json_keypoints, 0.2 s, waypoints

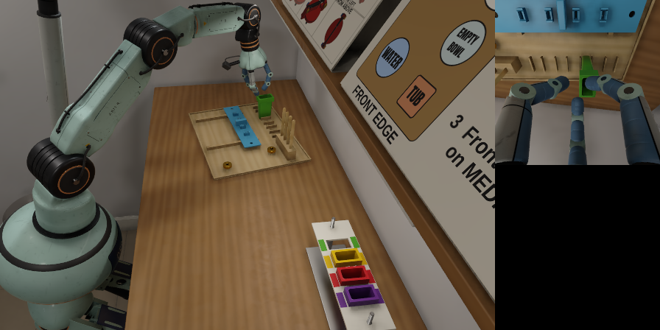R 510 399 139, 18 2 -98, 33 94 8, 26, tips 0 -21 147, 18 10 146, -19 11 147. Base. Camera 319 -798 756, 10 78 -62, 99 -13 0
{"arm": {"points": [488.7, 396.3, 257.6, 502.3, 377.2, 137.6, 517.6, 420.6, 141.3], "thumb": [0.0, -21.0, 146.8], "index": [18.1, 9.9, 146.1], "middle": [-18.7, 11.0, 146.8]}, "base": [0.0, 0.0, 0.000]}

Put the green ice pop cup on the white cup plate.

{"arm": {"points": [489.7, 413.7, 238.6, 502.6, 395.3, 118.5, 517.7, 438.8, 122.4], "index": [18.1, 10.1, 146.1], "middle": [-18.6, 11.0, 146.9]}, "base": [-0.1, -0.2, 0.000]}
